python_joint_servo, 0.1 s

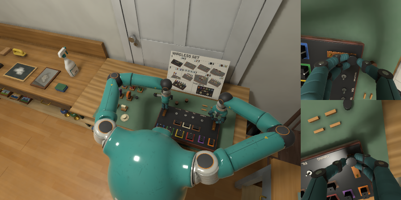R joints 92 76 -88 111 -87 73 -21, 436 -272 102, 0 0 -100, -26 -97 1, 16, tips 0 -18 145, 12 16 147, -12 15 147. L joints 93 44 -78 104 -92 83 83, 431 61 108, 0 0 -100, 100 7 0, 16, tips 0 22 145, 12 -12 145, -12 -8 147. Torso joints 470. Base. Camera -171 -143 1118, 50 27 -82, 36 -93 -8
right.servo_j([1.602, 1.324, -1.538, 1.937, -1.515, 1.267, -0.370])
right.gripper.move(0.016)
right.move_thumb(0.000, -0.018, 0.145)
right.move_index(0.012, 0.016, 0.147)
right.move_middle(-0.012, 0.015, 0.147)
left.servo_j([1.627, 0.773, -1.365, 1.812, -1.601, 1.447, 1.454])
left.gripper.move(0.016)
left.move_thumb(0.000, 0.022, 0.145)
left.move_index(0.012, -0.012, 0.145)
left.move_middle(-0.012, -0.008, 0.147)
torso.move(0.470)
base.move(0.000, 0.000, 0.000)

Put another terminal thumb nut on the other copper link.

right.servo_j([1.596, 1.315, -1.538, 1.926, -1.514, 1.266, -0.034])
right.gripper.move(0.001)
right.move_thumb(0.000, -0.004, 0.140)
right.move_index(0.012, 0.004, 0.142)
right.move_middle(-0.012, 0.004, 0.142)
left.servo_j([1.632, 0.776, -1.379, 1.809, -1.594, 1.434, 0.981])
left.gripper.move(0.001)
left.move_thumb(0.000, 0.008, 0.140)
left.move_index(0.012, -0.009, 0.144)
left.move_middle(-0.012, 0.008, 0.139)
